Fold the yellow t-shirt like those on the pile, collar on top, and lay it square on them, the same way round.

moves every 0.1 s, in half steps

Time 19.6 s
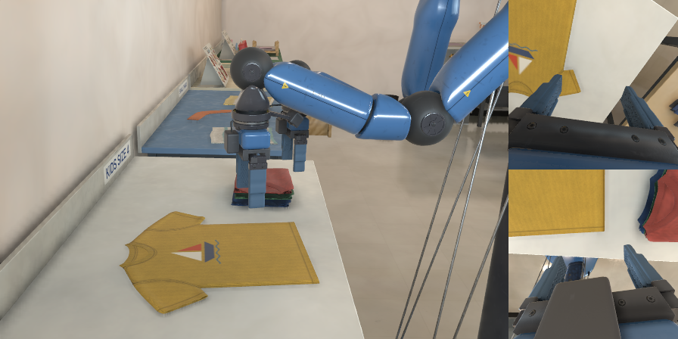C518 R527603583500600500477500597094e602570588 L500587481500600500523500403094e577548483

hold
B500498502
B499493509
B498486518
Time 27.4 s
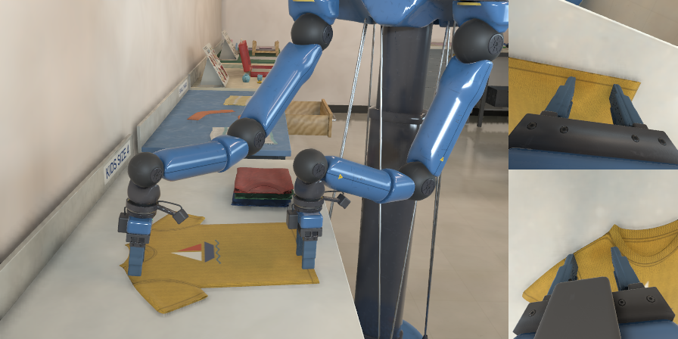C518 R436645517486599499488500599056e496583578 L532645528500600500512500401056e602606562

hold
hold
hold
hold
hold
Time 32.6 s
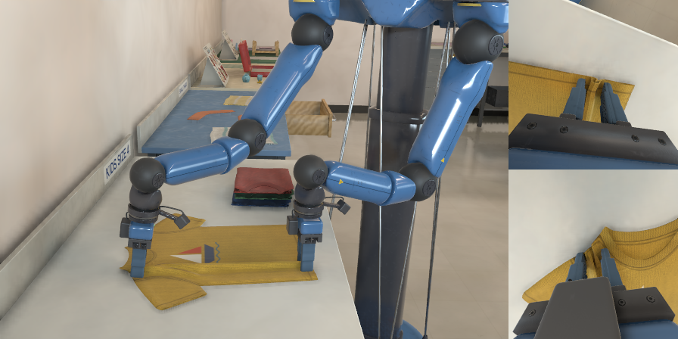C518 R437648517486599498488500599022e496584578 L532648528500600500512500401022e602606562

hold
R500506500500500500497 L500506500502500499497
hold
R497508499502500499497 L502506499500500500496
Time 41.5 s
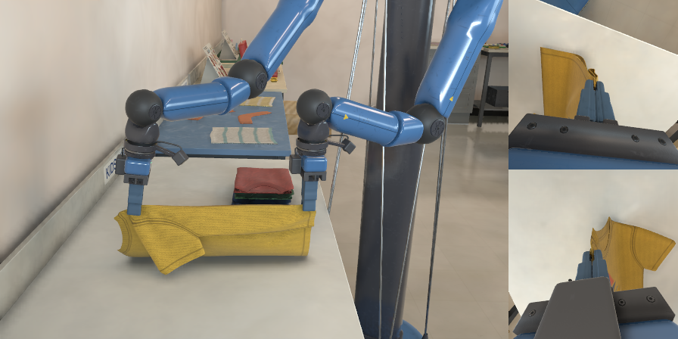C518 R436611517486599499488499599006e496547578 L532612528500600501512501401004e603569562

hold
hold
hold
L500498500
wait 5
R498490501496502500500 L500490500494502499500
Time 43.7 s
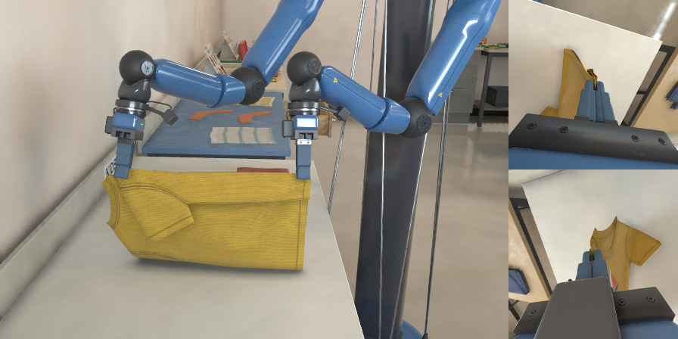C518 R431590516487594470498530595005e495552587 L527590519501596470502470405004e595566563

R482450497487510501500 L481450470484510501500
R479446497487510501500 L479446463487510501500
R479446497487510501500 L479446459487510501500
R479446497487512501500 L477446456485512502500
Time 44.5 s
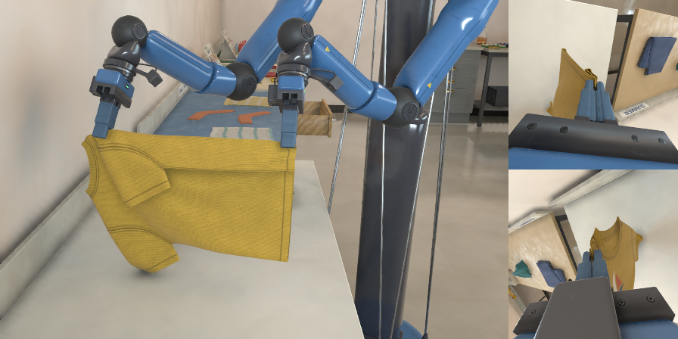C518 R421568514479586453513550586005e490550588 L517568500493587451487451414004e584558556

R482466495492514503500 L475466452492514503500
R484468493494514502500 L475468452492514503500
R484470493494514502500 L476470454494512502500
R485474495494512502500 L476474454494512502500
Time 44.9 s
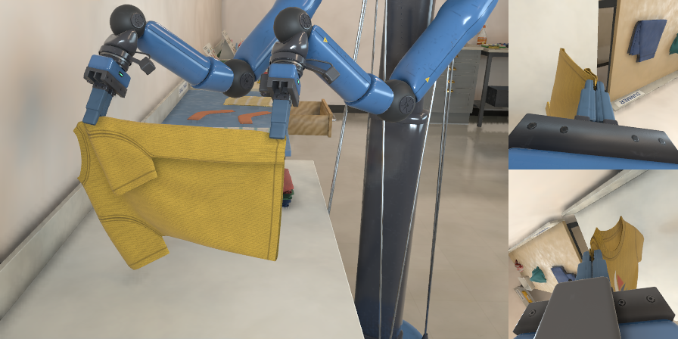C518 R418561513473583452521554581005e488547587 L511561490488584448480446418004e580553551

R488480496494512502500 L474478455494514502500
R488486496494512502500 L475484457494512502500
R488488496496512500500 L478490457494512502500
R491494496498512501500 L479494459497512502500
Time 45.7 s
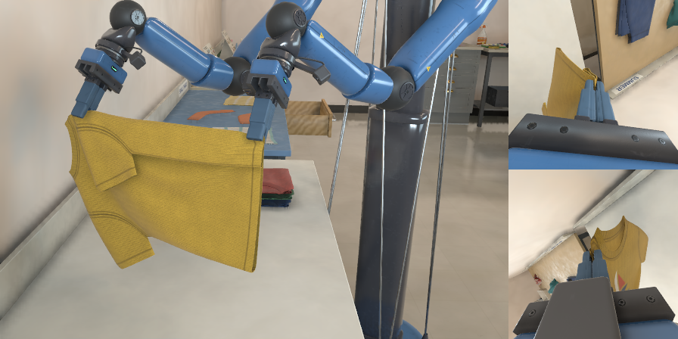C518 R413558511464581453533558574005e488546585 L501557471477582447466442425004e576544541

R495498496500508500500 L484498470500508500500
R497500495500508500500 L485498472500508500500
R497498495500508500500 L486498474498508501500
R498498497500508500500 L490498476498506501500
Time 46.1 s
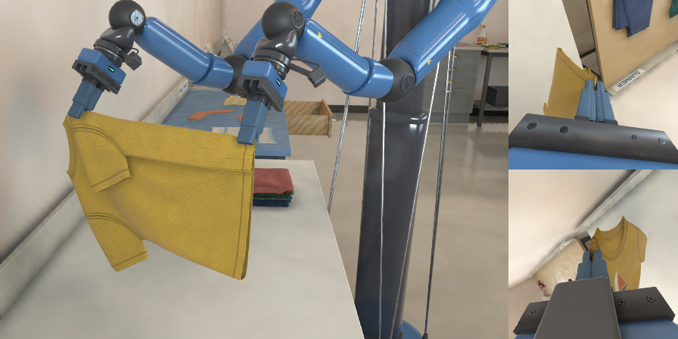C518 R412557509461581456538558572005e488545583 L498557465474582448462442428004e574539537

R498498497500506500500 L489498479500506500500
R500498496500506500500 L488498481500506500500
L493500485500504500500
R499500498 L497498492
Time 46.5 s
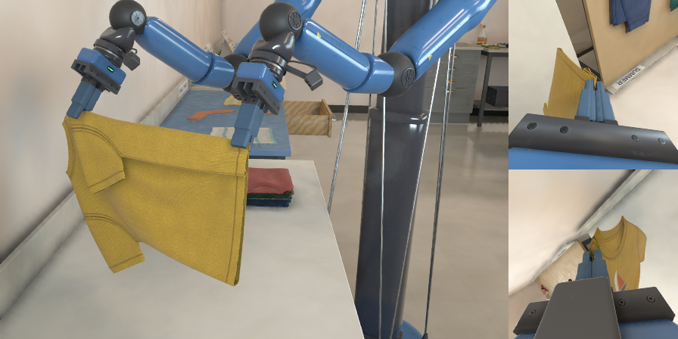C518 R412557508460581457541558571005e489544582 L495557460472582450459442429004e573536534

R498498501500502500500 L499498498500502500500
hold
R501498502
hold
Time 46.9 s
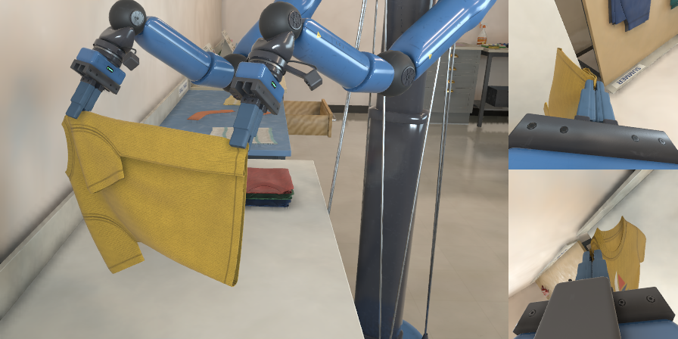C518 R411557508459581458542558570005e488544582 L495557460472582450459442429004e573536533

hold
hold
hold
hold
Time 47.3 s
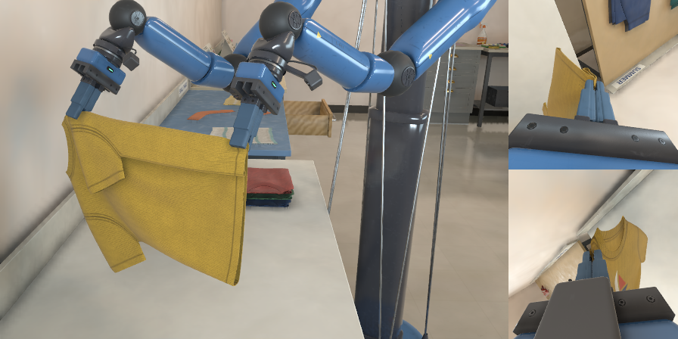C518 R411557508459581458542558570005e488544582 L495557460472582450459442429004e573536533

hold
hold
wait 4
R501508502 L501508502
R501518502 L501518502
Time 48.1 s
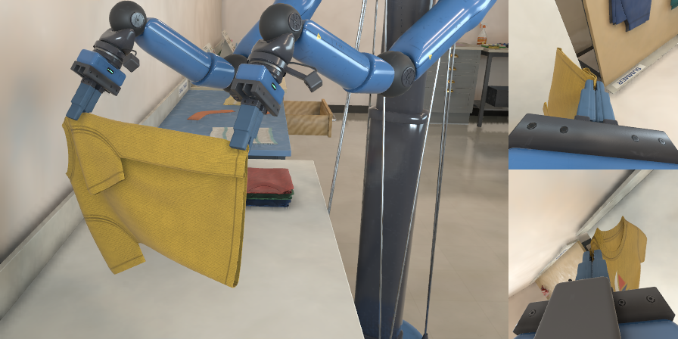C518 R411559509459581458542558570005e489544582 L495559460472582450459443429004e573536534

R501522502 L501524502
R501522502 L503522501501500502500
R501524502500498500500 L503522501
R504524502 L504522502
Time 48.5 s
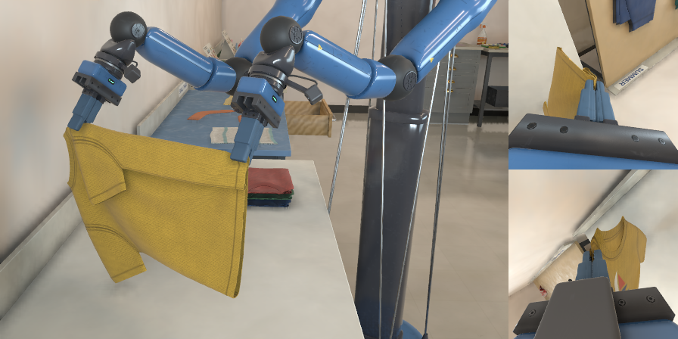C518 R412564509460581457541557571005e490546584 L495564460471582450459443429004e574538534

R505520504 L503522505
R505520508 L505522508
R511520517 L511518517
R513518525 L516518525
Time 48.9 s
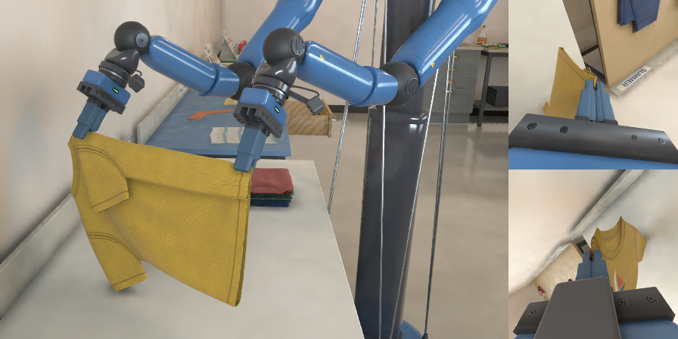C518 R413569511460581457541558571005e492549586 L497569463471582450459443429004e576542536

R519516533 L520518532
R522516538499498498500 L523518537
R525520539 L522520538
R523524537 L522524538
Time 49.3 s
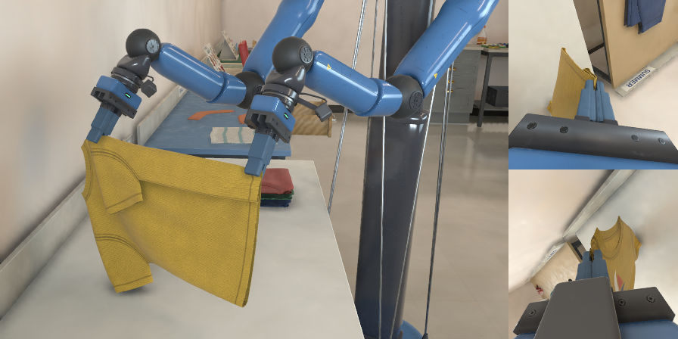C518 R418573519461581457540558571005e496556592 L502573471471582450459443429004e581549542

R522530538499500498500 L522530538
R522534538 L523534537
R523538537499500498500 L523538537
R525542539499498498500 L523540540
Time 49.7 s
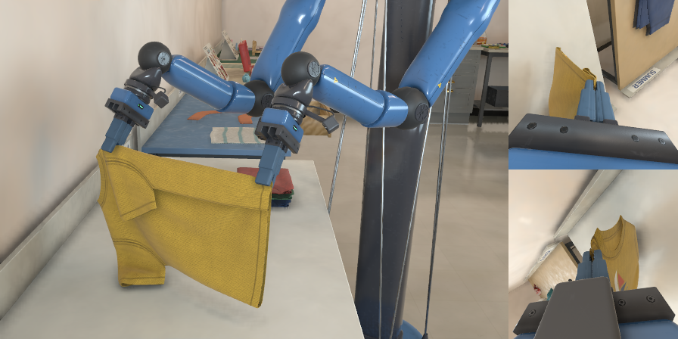C518 R423581527462581456541558571005e502562599 L506581479471582450459443429004e587557548

R524544542 L524544542
R524546542497500499500 L526546541498500501500
R527548542 L527548542
R527550542499500498500 L527550542
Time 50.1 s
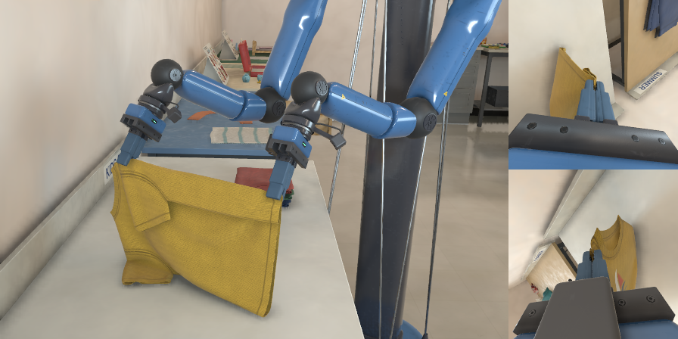C518 R428592537463581454540558570005e510569608 L512592488471581450460442429004e595564555

R527550542499498498500 L525550543
R527550542 L525552543
R525550543499500498500 L527552542
R524550542 L524548542
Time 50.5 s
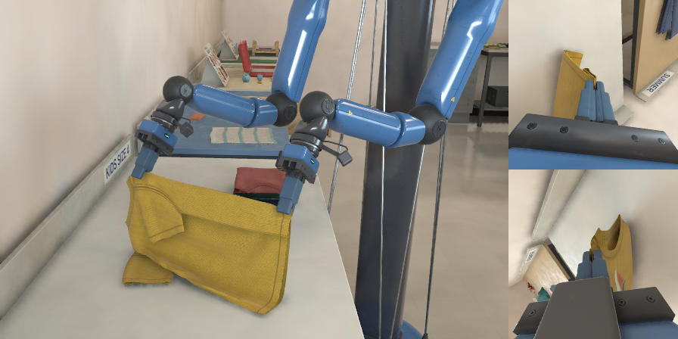C518 R434603546464581453540559570005e519573616 L517603498471581450460442429004e604569562

R526548541497498499500 L524546542498500501500
R526546541497498499500 L526546541
R525544539 L523544540498500501500
R523542540497500499500 L523544537498500501500
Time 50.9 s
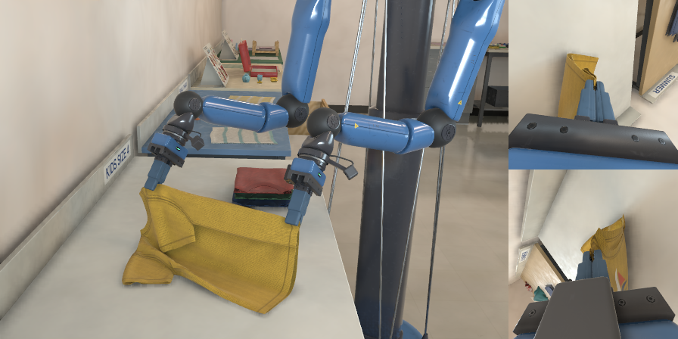C518 R439613555465580452540559570005e527575622 L522613507470580449460441430004e612573568

R522542538496498498500 L523544537
R522544538496498498500 L523544537498500501500
R522542536497498499500 L522542538
R522542536497498499500 L521542537498500501500
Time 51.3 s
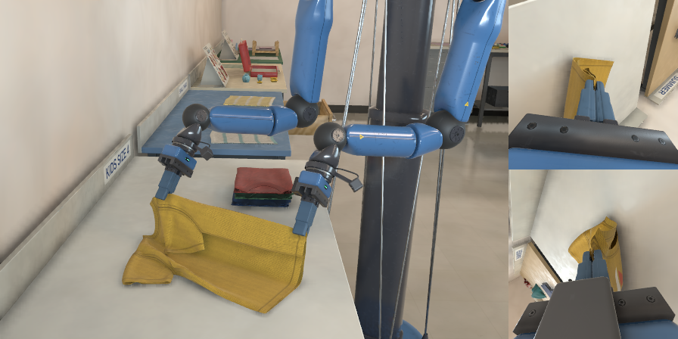C518 R444623563467579449539561569005e535576627 L527623515470580448461440431004e620575572

R522540536 L520538535
R521538534497500499500 L521538534498500501500
R519536533496500500500 L520536532497502502500
R520534532497498499500 L520534532
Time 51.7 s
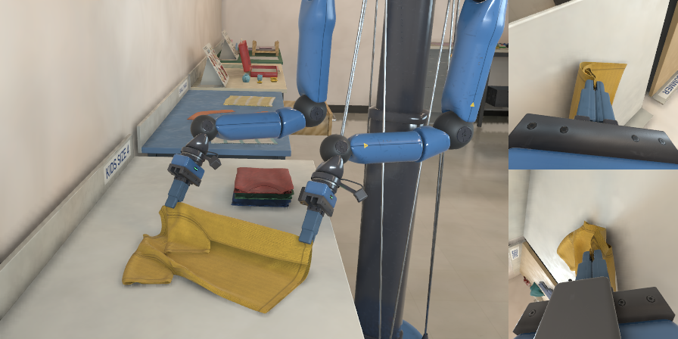C518 R448631571467578447539563568005e541576630 L532631523468578446461438432004e626576575

R519530530497498499500 L519532530498500501500
R518530529 L516530530
R515528528497500499500 L516528530
R515524528 L515524528498500501500
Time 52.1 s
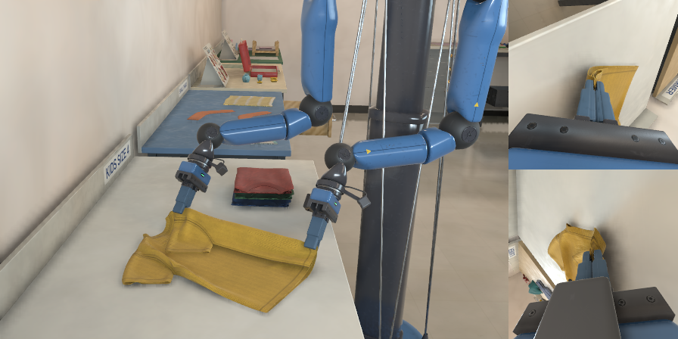C518 R452637577468577445539564567005e546576631 L535637529468578446462437432004e630576577

R514522526 L515522524
R515522524 L515522524
R514520522498500501500 L514520522
R513518520 L514518522
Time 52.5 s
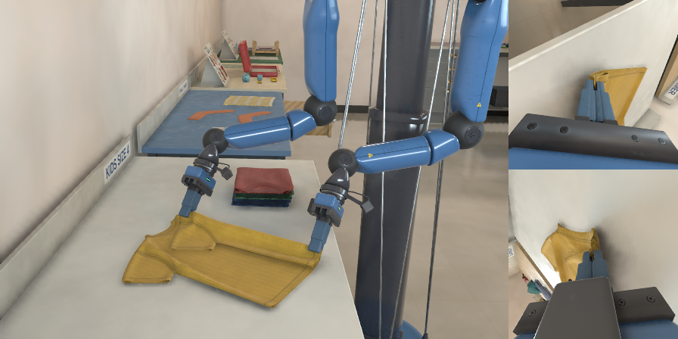C518 R455642582468577444538564566005e549576631 L538642534468577445462436433004e633576578

R512516519 L512516519497500499500
R511514517 L511514517
R507508512
L502502503
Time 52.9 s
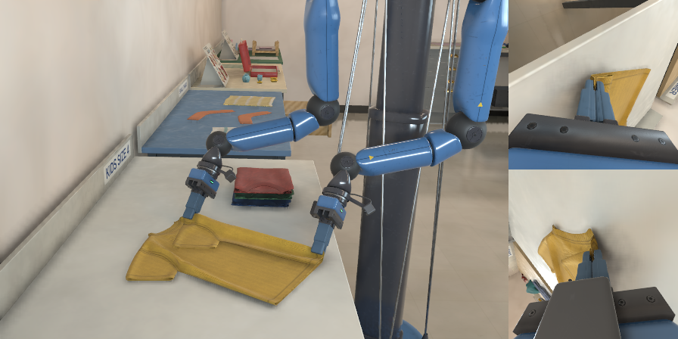C518 R457645585468577444538564566005e551576631 L540645537468577444462436434004e635576578

hold
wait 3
R498498501
hold
hold
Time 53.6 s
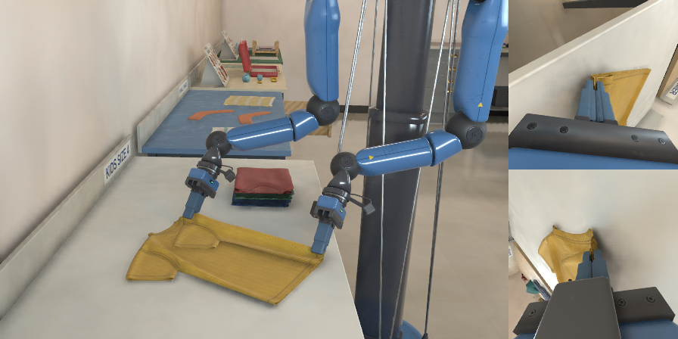C518 R457644585468577444538564566005e551576631 L540645537468577444462436434004e635576578

hold
R500498500500500500517 L500498500500500500518
R500496500 L500496500
R500494500 L500494500
L500494500
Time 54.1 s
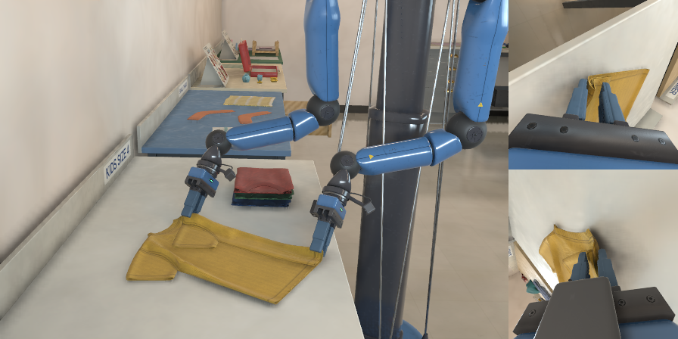C518 R456644585468577444538564567022e551576631 L540644537468577444462436434022e635576578

R500498500
hold
hold
R494498509 L511500498
R486498518 L521498496502500499500
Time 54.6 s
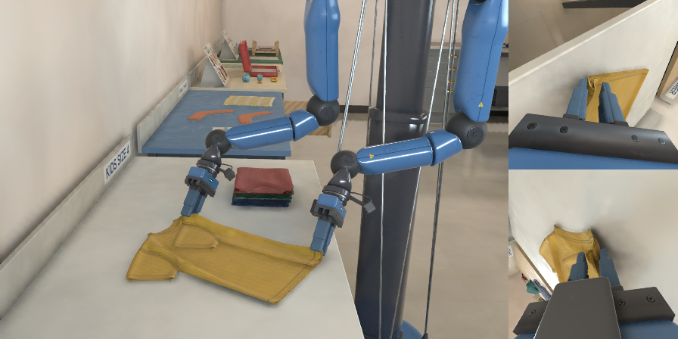C518 R456643586468577444538564566022e551576631 L541644537468577444462436434022e636576578

R481498522502500499500 L526498496
R482498521503500498500 L524498497502500499500
R481498519503500498500 L523498495503500498500
R480498517503500498500 L522498493
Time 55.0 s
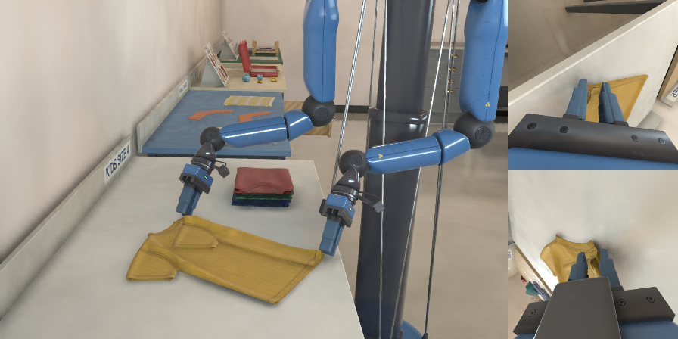C518 R452643591469578446539563567022e547576630 L546643536469578446461438432022e641576579

R482496513 L516496492502500499500
R484494508503500498500 L514494491503500498500
R486492504507500496500 L511490491506500498500
R487486501508500495503 L505486490510500496503
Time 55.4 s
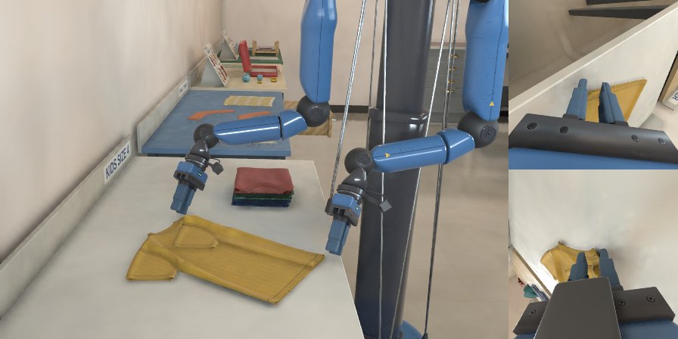C518 R448642593470580448540560569022e543576630 L549642534470580448460440431022e643576580

R491472496512500493500 L501474490512500493500
R493460493514500491500 L495460492514500491504
R495452489516500492500 L491450489515500490500
R495448484516500492500 L490448488515500490500
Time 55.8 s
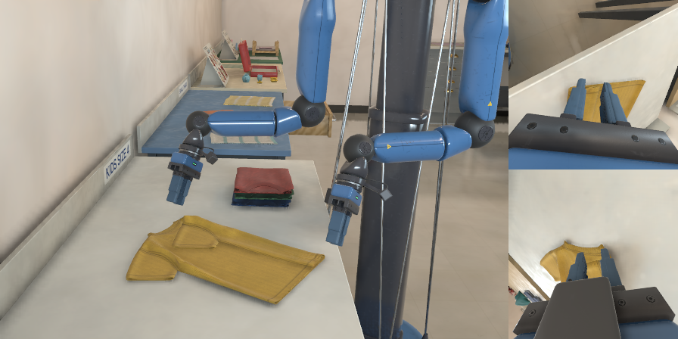C518 R447634591475587457543550575025e540576629 L549634532475587457457450425026e640576580

R493450478516500492500 L488452484515500490500
R491458470515502493503 L486458481514500491500
R489462457513502494500 L477462474512500493500
R490464443513500494500 L471462469512500493504
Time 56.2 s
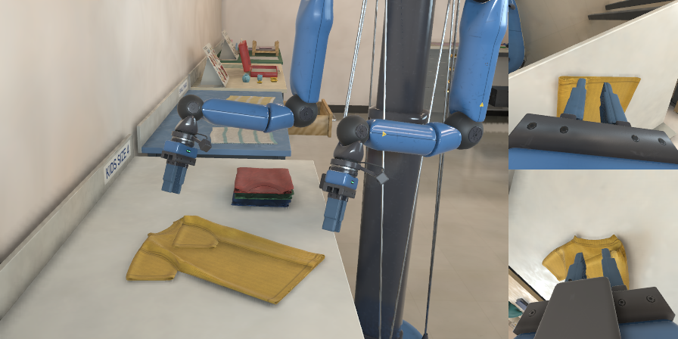C518 R445624585479592467546539580028e533576627 L545624528480592467454461420026e631576577

R490462428514500496500 L466462465514500491500
R491464418514500496503 L462464462512500493505
R492466413514500496500 L459466457512500493500
R492468408514502496500 L459468457512500493500
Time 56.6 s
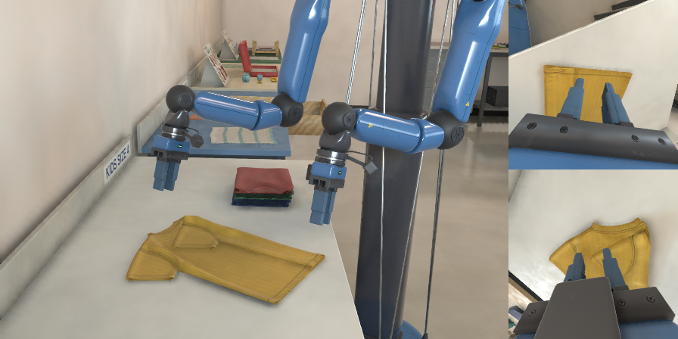C518 R443616567482596478547528583031e522574619 L537616519485596476452472417031e616574569

R492472408514502496500 L457472458512500493500
R492476413514500496503 L460476459512500493503
R493480417512500497500 L461480461512498493500
R493484424512502497500 L465484463510500494500
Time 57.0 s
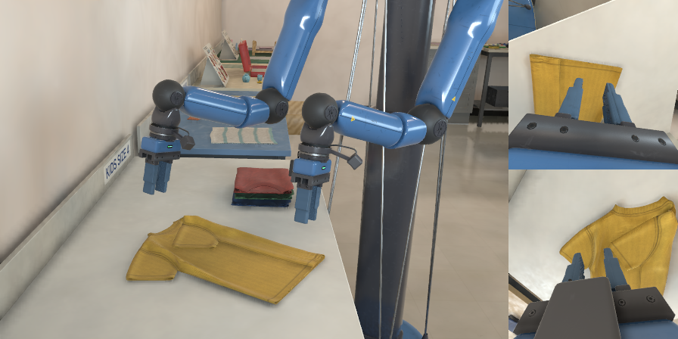C518 R441611548484598489549518585034e511568605 L528611510491598485451482415034e601568559

R492488432511502498500 L470488467508500495500
R492490439509500499500 L473490468507500496500
R493490443509500499500 L474490469508500497500
R494492445507500500503 L475492471506500498500
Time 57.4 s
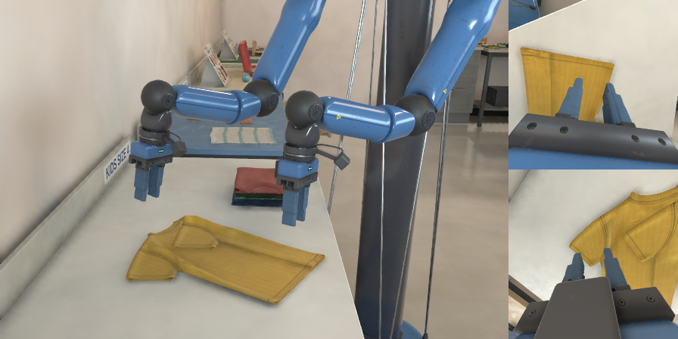C518 R440609533485599497550510586034e504560592 L522609503495599491450490414034e592561551

R493492448507500500500 L477494472505500497500
R493494452507500500500 L479494473505500497500
R493494455507500500500 L480494475505500497500
R494496457506500501500 L481496477505500497503
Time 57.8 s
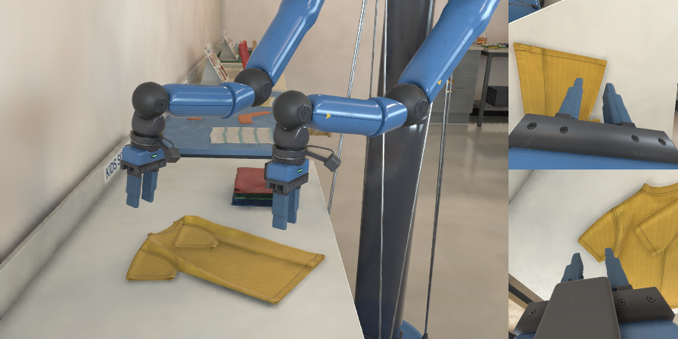C518 R438608522485599503550505586037e499551582 L517608497497600496450495414034e585553544

R493496459504500500500 L482496478503500498500
R495498463504500500500 L484496479503500498500
R496496467506500501500 L484498479503500498500
R496498472506500501500 L487498482503500498500
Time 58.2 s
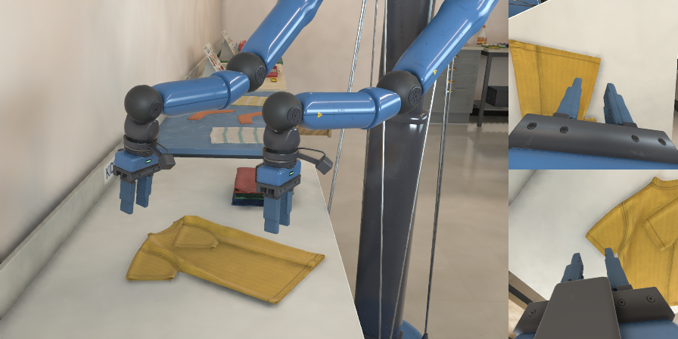C518 R437608514485599507550501587037e495540572 L513608492499600499450499413037e579546539

R498498482 L492498491
hold
L501500502
hold
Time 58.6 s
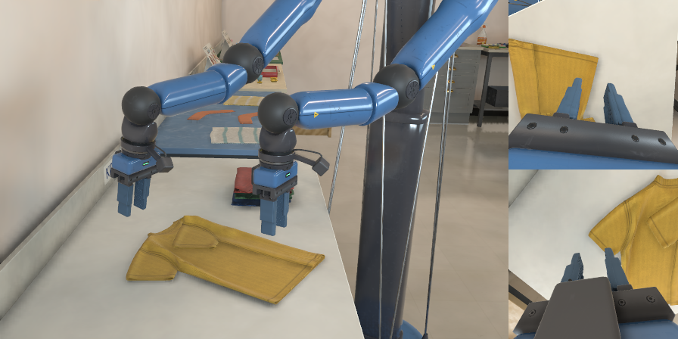C518 R437608512485598508550500586037e494536570 L512607490500600500450500413037e577543537

hold
hold
R499502498 L500502500
R500512500e499508498 L500512500e499510498
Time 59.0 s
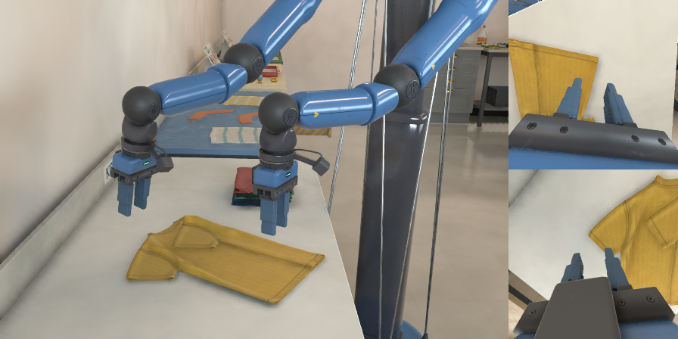C518 R437608512485598508550500587037e494536569 L512608491500600500450500413037e577543537

R500524500e500526500 L500524500e499524498
R500538500e500538500 L500536500e499538498
R500546500e499538498 L500546500e499542498
R500548500e498536497 L500550500e499540498
